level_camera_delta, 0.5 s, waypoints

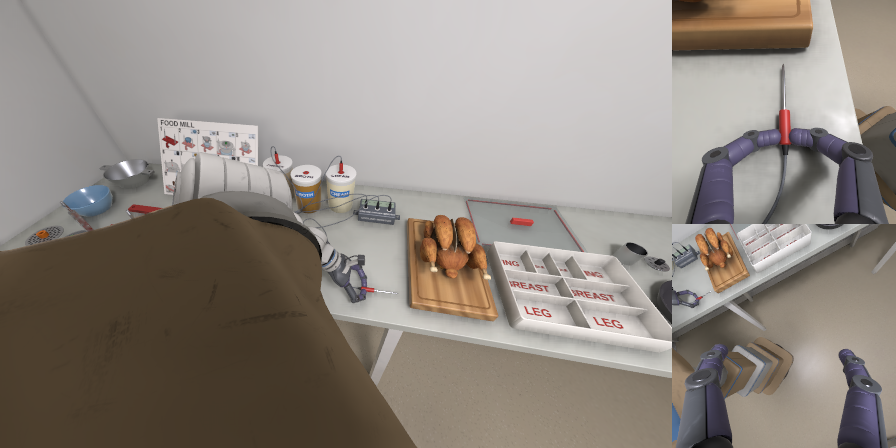R 365 233 -246, 19 85 50, 78 18 -60, 126, tips 0 -74 146, 0 74 147. L 87 642 375, 64 76 -9, -14 0 -99, 7, tips 0 13 130, 0 -11 131. Base. Head 67 45. Camera 646, 0 70 71, 100 0 0

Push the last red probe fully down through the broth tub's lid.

L496463509507507499493t500485490i500524483 B500500500 E499500
